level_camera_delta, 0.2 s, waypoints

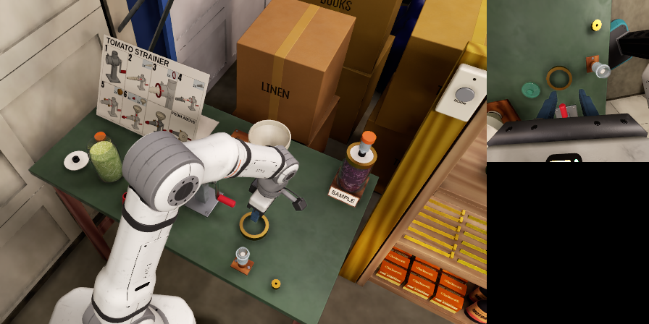R 59 956 535, -15 99 1, -55 -8 -83, 42. Camera 1111, 1 81 59, 100 -2 0

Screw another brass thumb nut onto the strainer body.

R521527450510506511500
